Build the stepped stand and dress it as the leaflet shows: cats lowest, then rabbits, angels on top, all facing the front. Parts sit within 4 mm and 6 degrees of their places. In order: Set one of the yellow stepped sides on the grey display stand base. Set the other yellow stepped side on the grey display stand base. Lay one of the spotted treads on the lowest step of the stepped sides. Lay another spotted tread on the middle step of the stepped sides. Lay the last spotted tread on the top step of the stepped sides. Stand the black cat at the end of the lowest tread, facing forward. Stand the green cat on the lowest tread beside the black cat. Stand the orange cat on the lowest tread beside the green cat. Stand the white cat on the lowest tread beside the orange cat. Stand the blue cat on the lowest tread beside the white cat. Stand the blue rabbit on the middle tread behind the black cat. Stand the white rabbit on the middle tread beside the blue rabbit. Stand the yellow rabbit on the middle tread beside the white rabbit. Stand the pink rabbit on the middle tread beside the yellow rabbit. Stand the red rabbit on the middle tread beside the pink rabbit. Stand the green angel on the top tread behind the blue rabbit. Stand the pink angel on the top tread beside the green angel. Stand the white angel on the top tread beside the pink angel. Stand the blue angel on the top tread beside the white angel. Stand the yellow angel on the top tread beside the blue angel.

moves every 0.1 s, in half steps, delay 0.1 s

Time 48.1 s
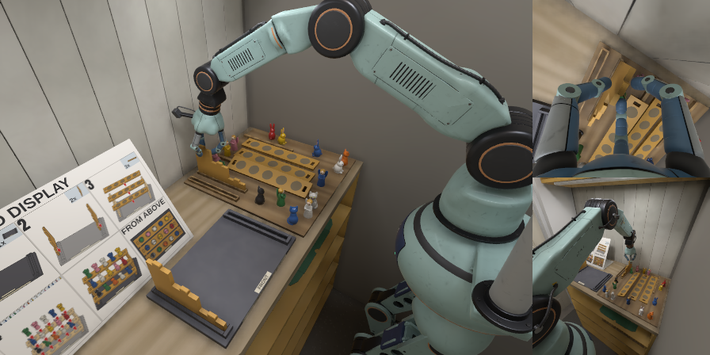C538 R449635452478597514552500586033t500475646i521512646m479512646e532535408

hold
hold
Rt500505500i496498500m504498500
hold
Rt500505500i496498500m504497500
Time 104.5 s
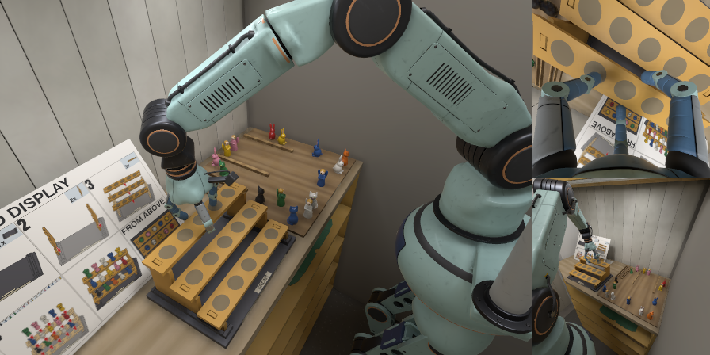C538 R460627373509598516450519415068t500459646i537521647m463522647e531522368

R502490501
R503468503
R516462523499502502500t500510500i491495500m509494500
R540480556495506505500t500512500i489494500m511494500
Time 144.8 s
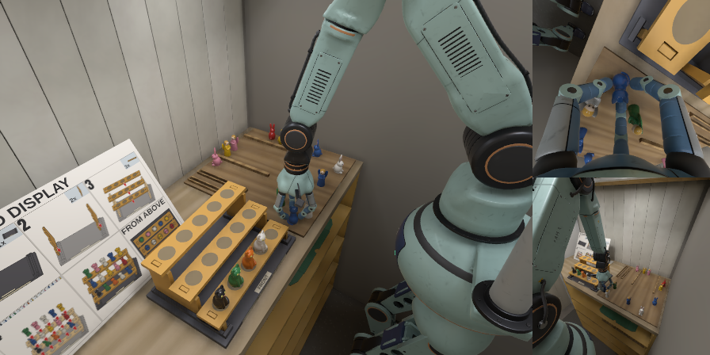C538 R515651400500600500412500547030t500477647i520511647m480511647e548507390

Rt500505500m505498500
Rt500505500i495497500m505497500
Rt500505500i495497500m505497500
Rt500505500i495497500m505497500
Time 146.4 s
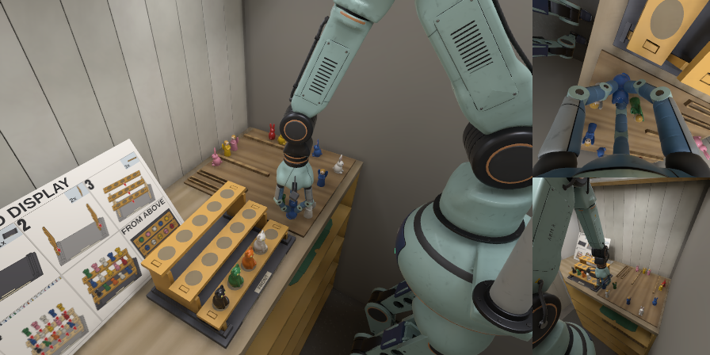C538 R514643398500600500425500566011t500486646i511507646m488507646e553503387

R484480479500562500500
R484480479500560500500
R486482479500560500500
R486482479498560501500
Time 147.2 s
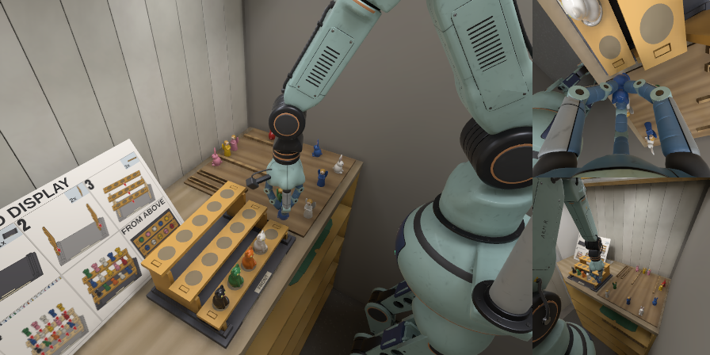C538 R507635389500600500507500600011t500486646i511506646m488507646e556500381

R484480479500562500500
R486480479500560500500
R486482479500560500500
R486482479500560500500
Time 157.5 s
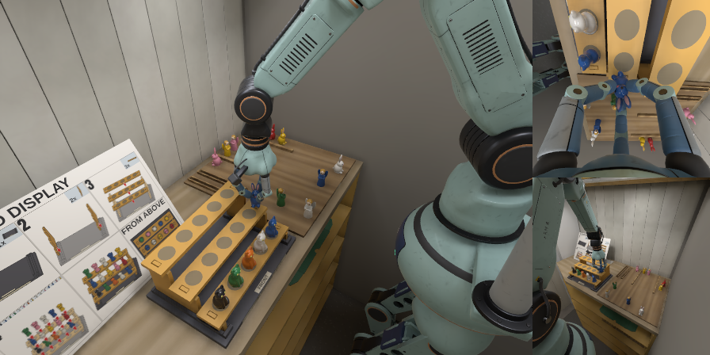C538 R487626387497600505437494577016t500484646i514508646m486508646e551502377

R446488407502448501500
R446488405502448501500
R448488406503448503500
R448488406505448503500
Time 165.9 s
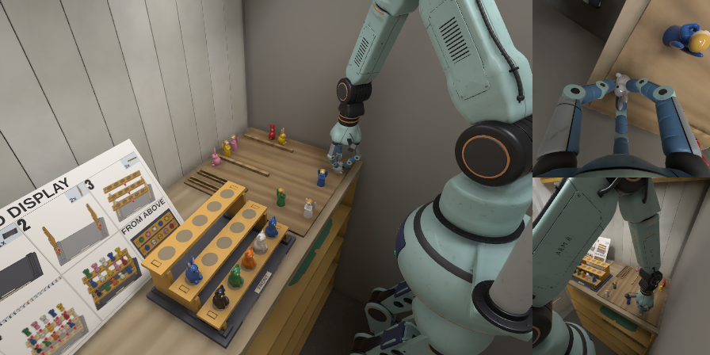C538 R559650458500600500413500550018t500482646i514508646m485508646e573509423

Rt500508497i490494495m511494495
Rt500506497i492495496m508495496
hold
R499496498
R499476498i492496496
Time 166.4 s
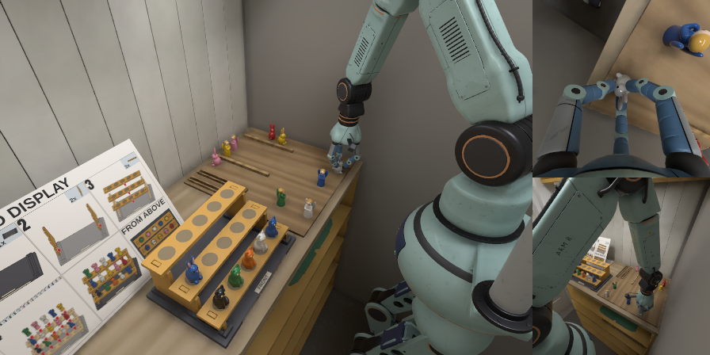C538 R559650457500600500413500550018t500482646i514508646m486508646e573508423

R497452495
R487428483
R475414469
R458424449
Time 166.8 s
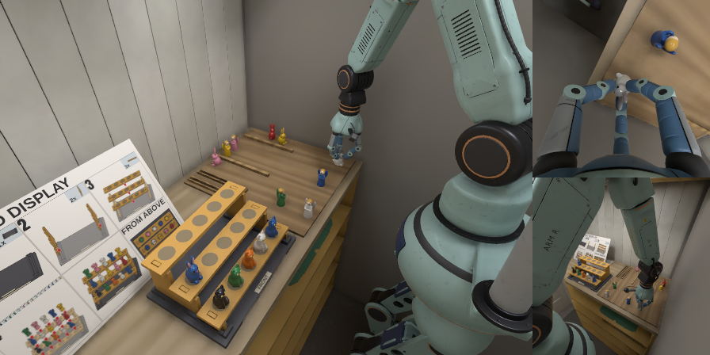C538 R556636454500600500413500550018t500482646i514508646m486508646e577499411

R443446432t500508497i490494495m511494495
R432470423t500509496i489493494m512493494
R429486418t500510495i488493493m513493493
R428496416m512493493
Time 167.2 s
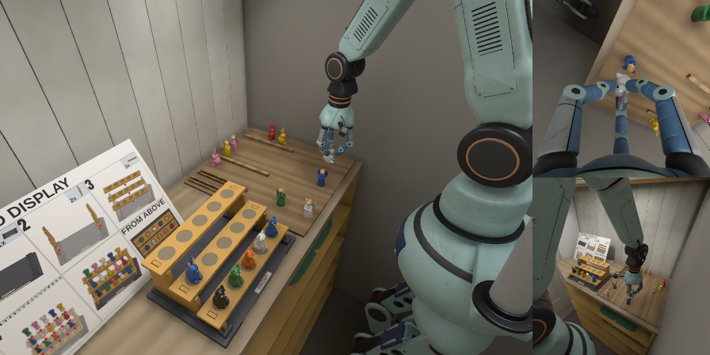C538 R542628438500600501413500550017t500482646i514508646m486508646e576494399

R426498416
R426496416t500509496
R426496416
R428496416
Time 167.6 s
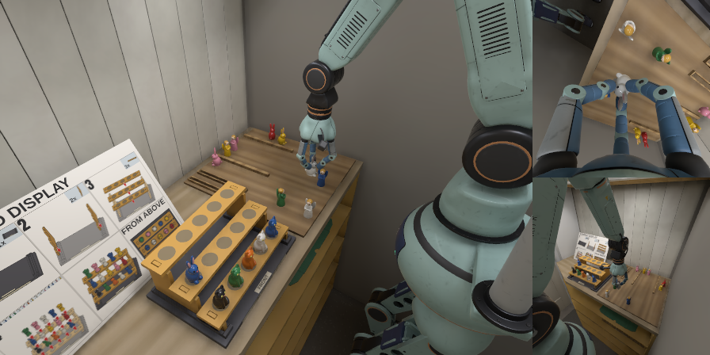C538 R526627420500600501413500550017t500483646i514508646m486508646e570494391

R428496416
R426496416
R426498416
R426498416
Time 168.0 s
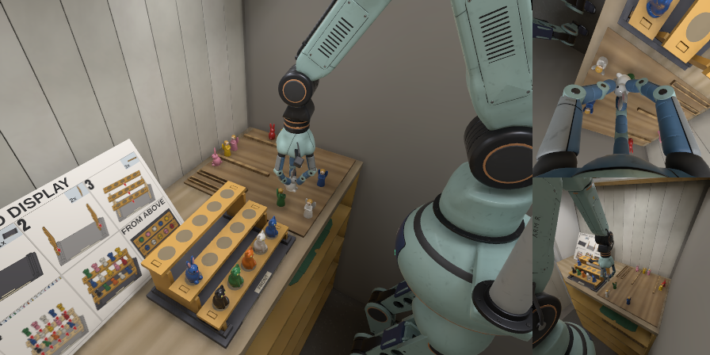C538 R512626404500600501413500550017t500482646i514508646m486508646e566495386

R426496416
R426496414
R428496416
R428496416t500508497i490495495m510494495
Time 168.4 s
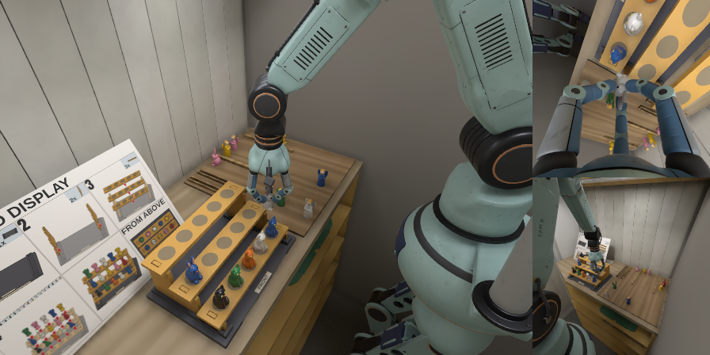C538 R494625383500600501413500550017t500482646i514508646m486508646e555499378

R429496418t500509496i489494494m511493494
R427496418t500508497i490495495m510494495
R426496416t500509496i489494494m511493494
R429496418t500510496i488494494m512493494
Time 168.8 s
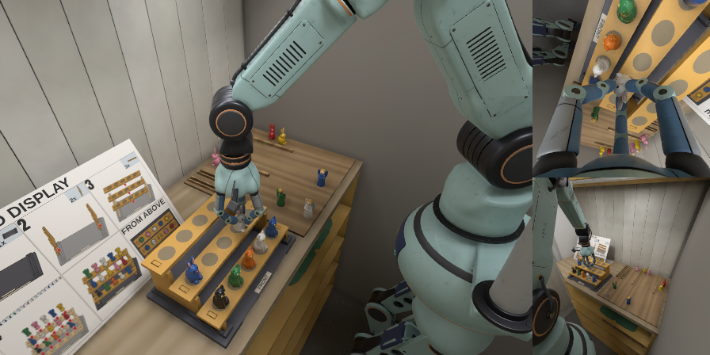C538 R479624365500600500413500550017t500482646i514508646m486508646e546506370

R433498420m512493493
R450512443
R470524466
R488518487
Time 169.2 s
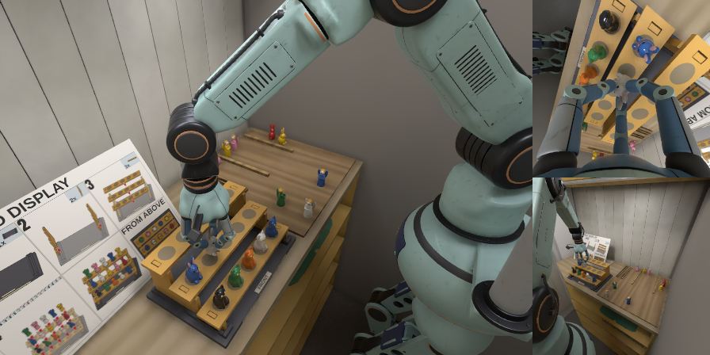C538 R467626352501600500413500550017t500483646i514508646m486508646e538513364

R497506497
hold
hold
R498506501499500498500
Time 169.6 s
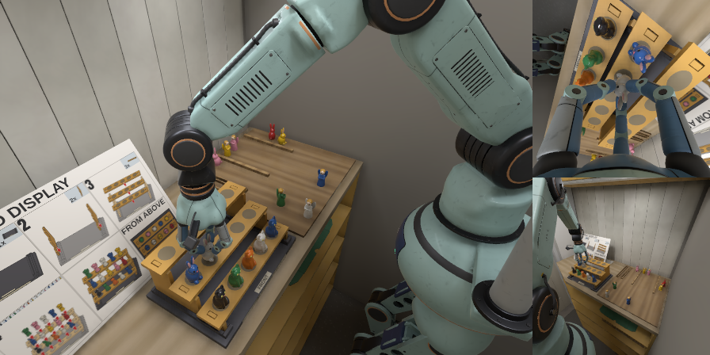C538 R467627352500600500413500550017t500483646i514508646m486508646e538514364

R498510501500502494500
R498516501500504494500
R500518500t500507497i491495495m509494495
R501512502t500502499i497498499m503498499
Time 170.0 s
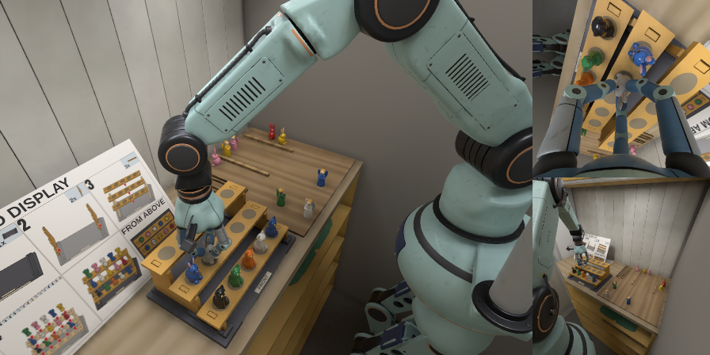C538 R467630352504600500414503551017t500483646i514508646m486508646e536516363

Rt500499500i501501500m499501500
R500504500499500498500t500497500i503502500m497502500
Rt500496500i503502500m497502500
hold
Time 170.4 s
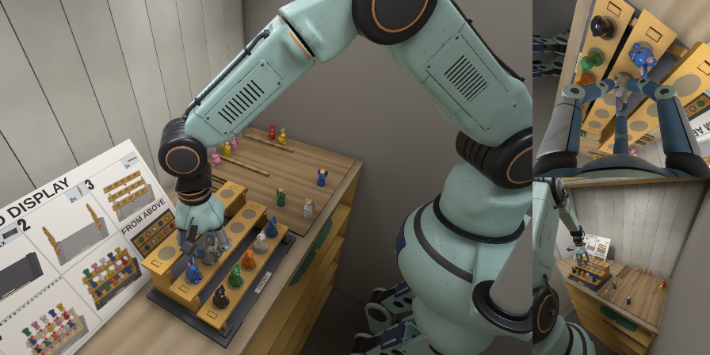C538 R467631352504600500414504551023t500479646i517509646m484510646e535517363

Rt500499500m498501500
Ri501501500m498501500
Rt500499500i502501500
Rt500499500
Rm499501500
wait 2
R498476501
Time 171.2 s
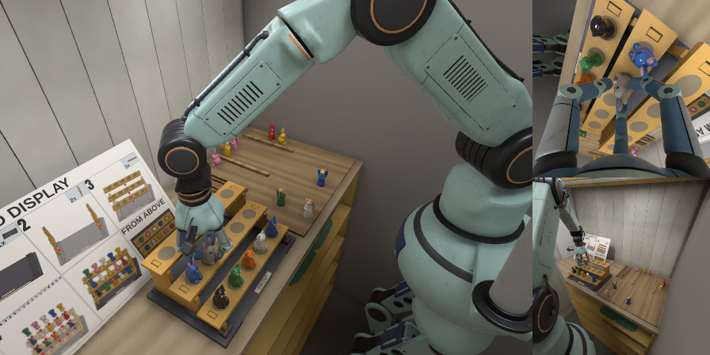C538 R467631352504600500414504551029t500477646i519511646m481512646e535517363

R498448501
R499418504
R502410514
R510436547i500501500
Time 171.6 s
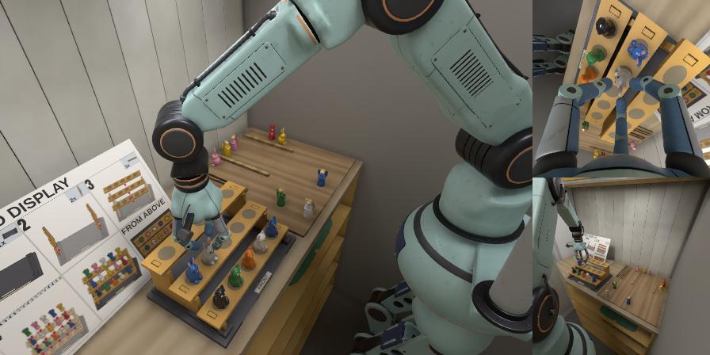C538 R466618353504600500414503551029t500477646i519511646m481512646e540511365

R521472581501500498500t500499500i501501500m499500500
R528500600
R530512606501500498500
R530516604
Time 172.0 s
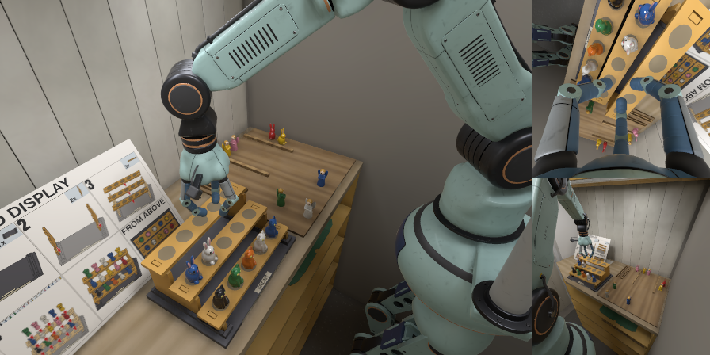C538 R471612370505600500414504551031t500476646i520512646m480512646e545507373

R529516602501498498500
R530518604
R530518604501500498500
R530518606503500497500
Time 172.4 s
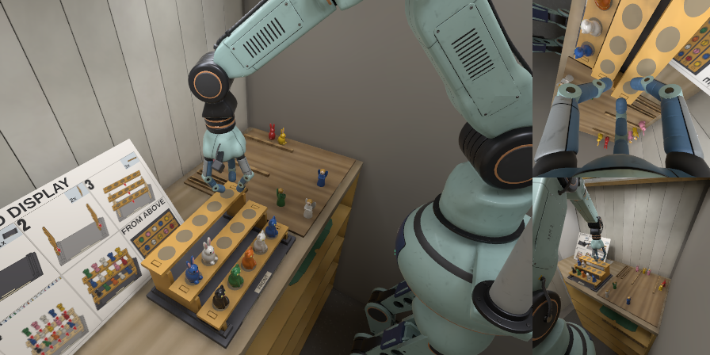C538 R477615390506600500414505550031t500476646i520512646m480512646e547506380

R530516604
R530516604501500498500
R530516604501500498500
R528518606
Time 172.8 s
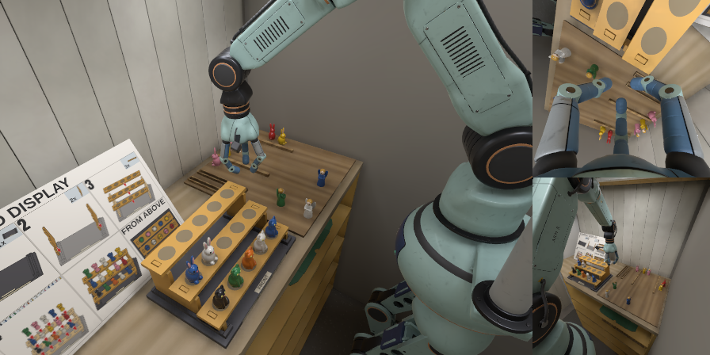C538 R484619413507600501414506551031t500476646i520512646m480512646e548507390

R530516604503500497500
R530518604
R529516602501498498500
R530518604
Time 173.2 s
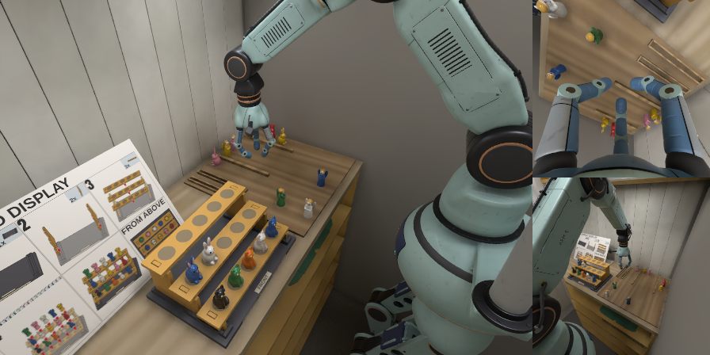C538 R490623436509600502414507551031t500476646i520512646m480512646e548511400

R530516606501500498500
R529516602503500497500
R529516602
R530518604
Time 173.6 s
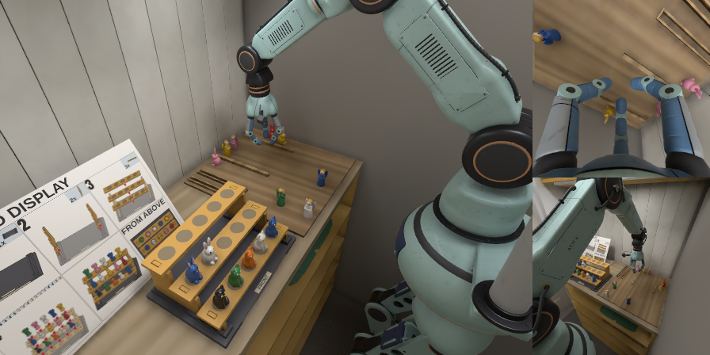C538 R497626458511599502414508550031t500476646i520512646m480512646e549517412

R528518604502500499500
R530516604503500497500
R530516604
R528516604501498498500
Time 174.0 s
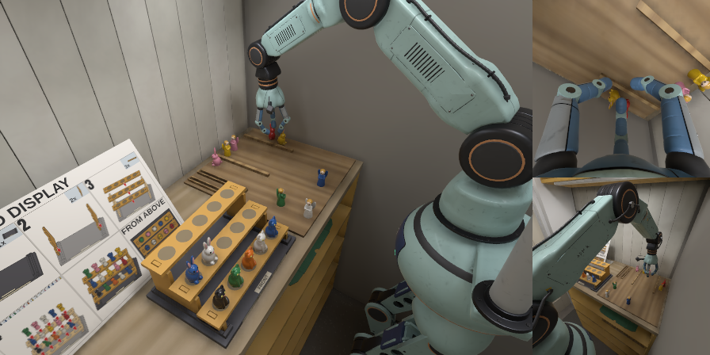C538 R504630481512599503414509550031t500476646i520512646m480512646e550527424

R528518598
R520526569502500499500
R514532538
R506522513
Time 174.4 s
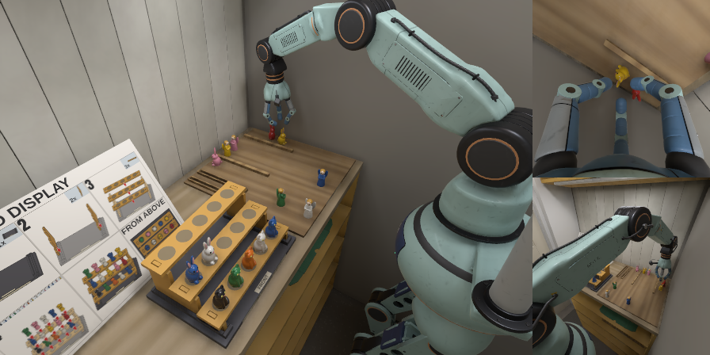C538 R510636502513599503414510550031t500476646i520512646m480512646e552542436

hold
hold
hold
R502516499
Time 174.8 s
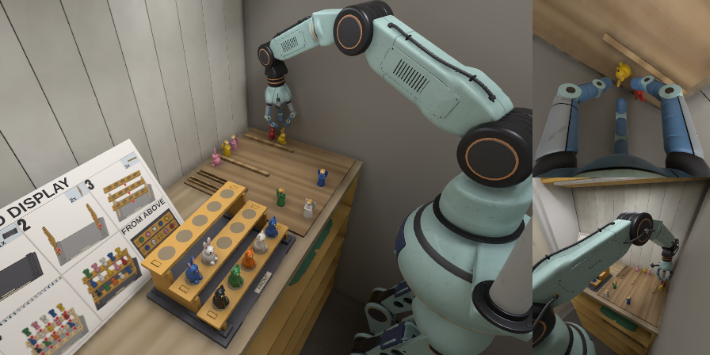C538 R511637503513599504414510550031t500476646i520512646m480512646e552542436

R504534499
R506550500
R507552502
R506544500
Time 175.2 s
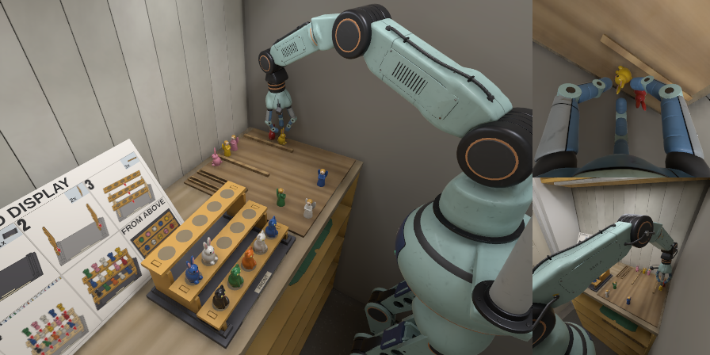C538 R511644503513599504414510550031t500476646i520512646m480512646e551545437

R504530501
R502516499
hold
hold
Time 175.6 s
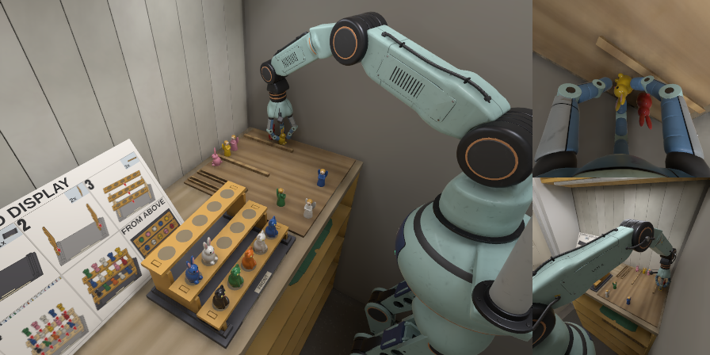C538 R512651503513599503414510550031t500476646i520512646m480512646e551549438

Rt500504500i497498500m504498500
hold
Rt500504500i497498500
Rt500504500i496498500m504498500
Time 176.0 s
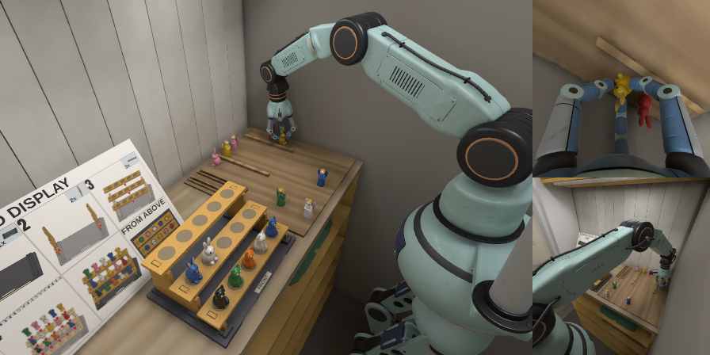C538 R512651503513599504414510550025t500480646i518511646m482510646e551548438

Rt500504500m504498500
Rt500499500i496498500
Rt500499500i496498500m499500500
Rt500504498i496497498m505497497
Rt500509497i491495495m510494495
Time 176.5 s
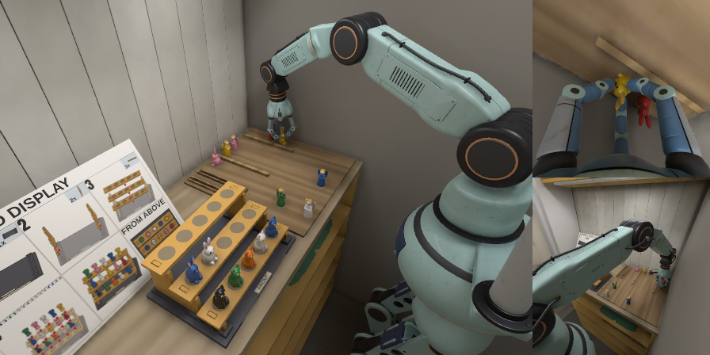C538 R512651503513599504414510550021t500481647i515508647m484509647e551548438

Rm511494495
hold
hold
R499476498
R498452492
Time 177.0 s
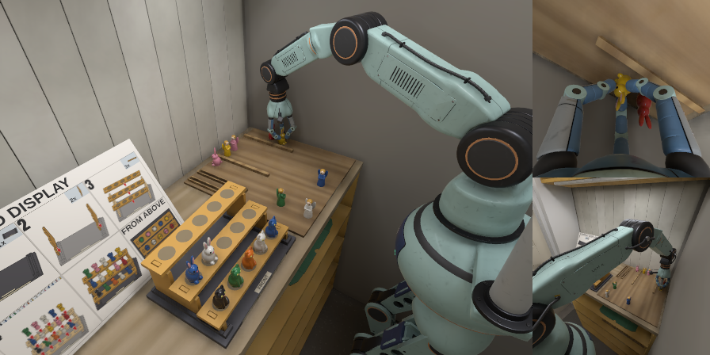C538 R512650503513599504414510550018t500482646i514508646m485509646e551547438

R491434467
R484432438
R478446415
R473464399t500509496i490495495m511493494
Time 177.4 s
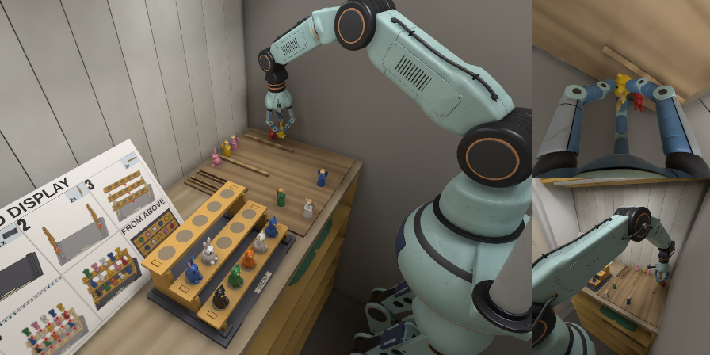C538 R510637494513599504414509550018t500483646i514508646m485509646e551532429

R472476396t500510495i489495494m512492493
R472476396i488494494m513491493
R472476396
R470476396
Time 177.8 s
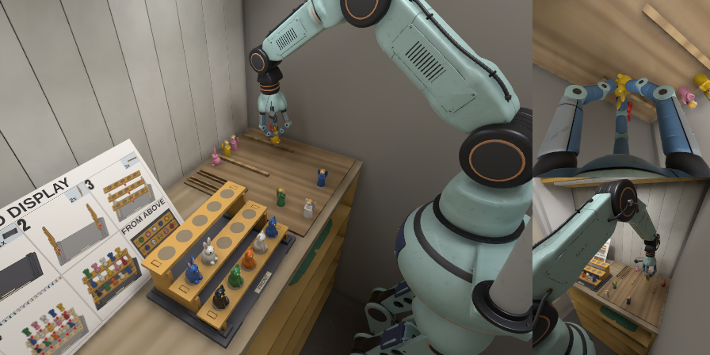C538 R504632474513599504414509550016t500485645i514508646m486508646e550523420

R470478396m513494494
R470478396
R473478398
R472476396
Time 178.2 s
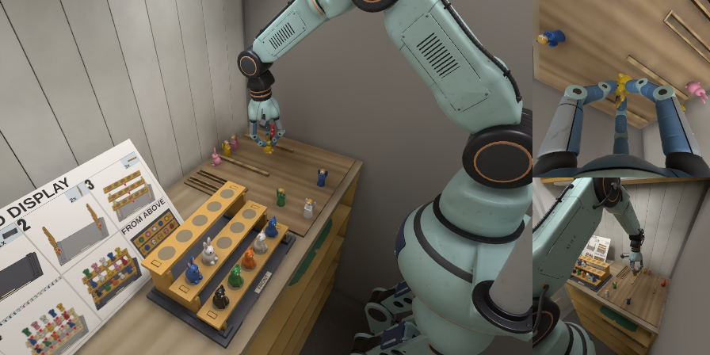C538 R497626448513599504414509550015t500485645i514508646m486508646e549513405

R472476396t500507497i489495494m511495494
R473476398t500505498i490496495m510496495
R470478396i491497496m509496496
R471478398i491497495m510496495
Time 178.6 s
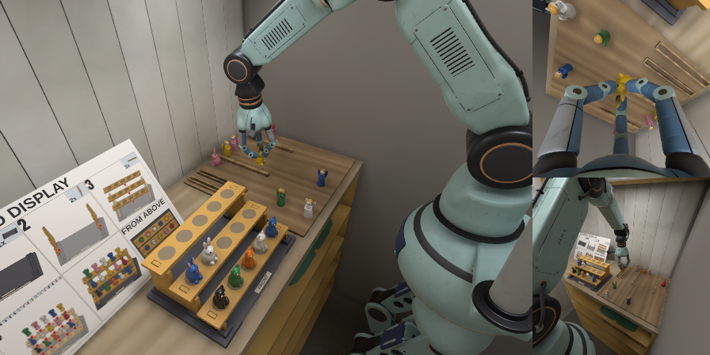C538 R491621425513599504414509550016t500484645i514508646m486508646e548508393

R473478398t500505498i491497496m509497495
R473476398t500506498i490496495m511496495
R471476398t500505498i491497496m509497495
R471476398
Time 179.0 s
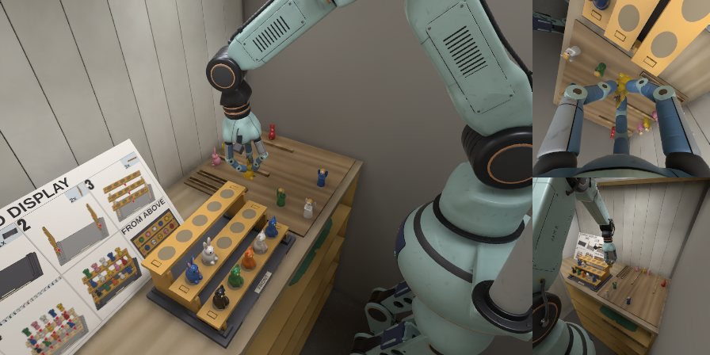C538 R484616403513599504414509550016t500485646i514508646m486508646e548506383

R470478396
R472480396
R470490396i491496495m511496495
R472506400
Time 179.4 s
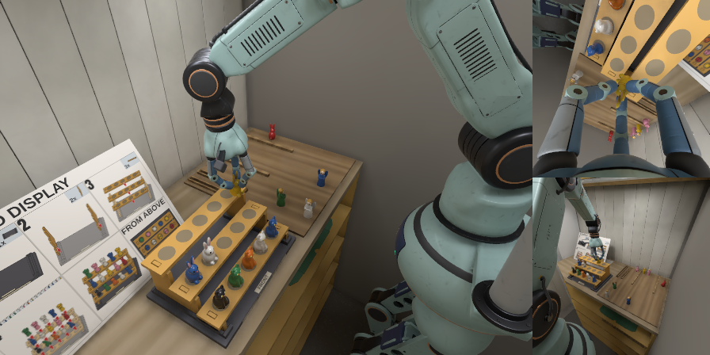C538 R479611383513599504414510550016t500485645i514509646m486509646e546506376

R476540417
R484568438i491496496m510497496
R491572465i489496495m511496495
R496556486t500506497i488495494m513495494
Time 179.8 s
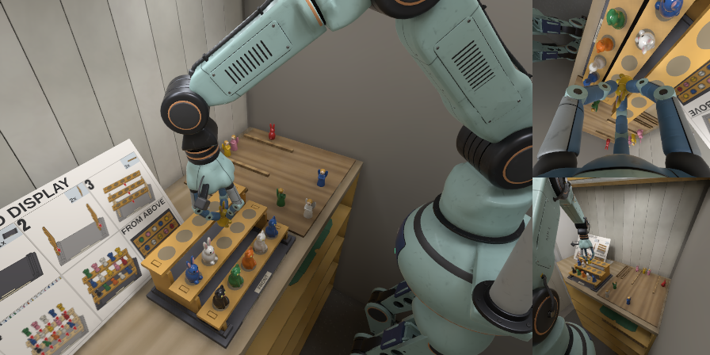C538 R474619365514599504414510550016t500485645i514509646m486509646e540512369

R499530498t500507497i487494493m514494493
R500510500t500505497i488495494m512496494
Rt500503499i490496496m510497496
hold
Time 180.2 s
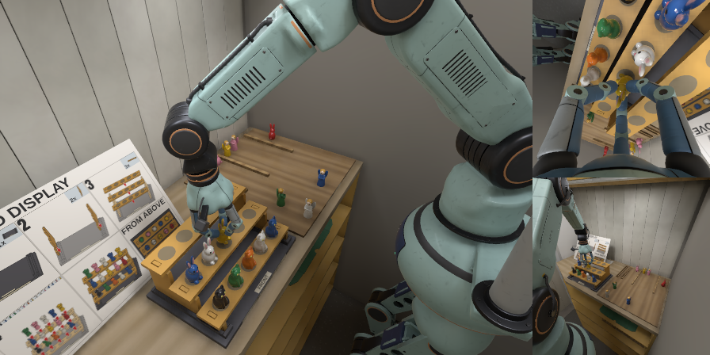C538 R473627363513599504414510550016t500485645i514509646m487509646e536515368

Ri490496495
R501502502496502499500
R501504504491504498500
R501504504489506497500m510497495
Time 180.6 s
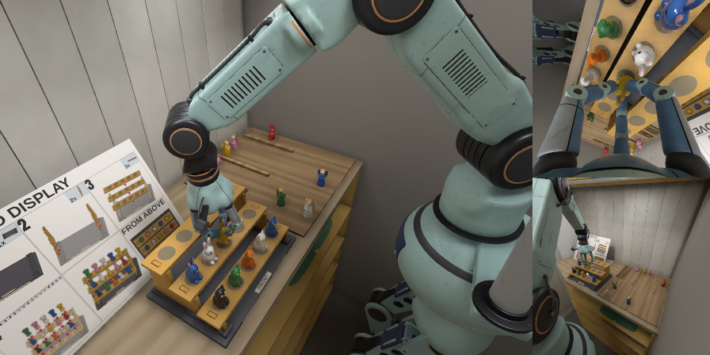C538 R473627363514599501414511550016t500485646i514508646m486509646e536515369

R501504504491506496500
R501510502493504498500
R501514502493502498500t500503499i492497497m507498497
R500512500t500501500i497499499m503499499
